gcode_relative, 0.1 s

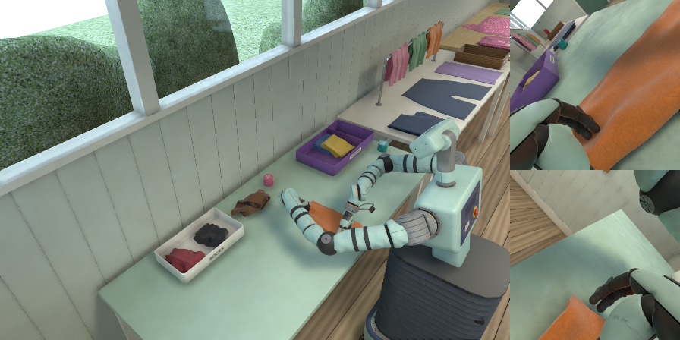R 378 184 19, 0 5 -100, 3 100 5, 54, tips 13 4 104, 18 70 105, 4 71 105. L 599 184 18, 0 -5 -100, -1 100 -5, 53, tips 13 -8 104, 18 -73 105, 3 -75 105. Base. Camera -122 1302 1267, 54 -60 -59, -76 -64 -5

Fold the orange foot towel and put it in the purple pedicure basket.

T1 G91 G1 X0.0 Y0.0 Z0.0 A0.0 B0.0 C0.0 S60.6
T2 G91 G1 X0.0 Y0.0 Z0.0 A0.0 B0.0 C0.0 S57.0
T2 M100 (middle) 0.0 0.9 0.7
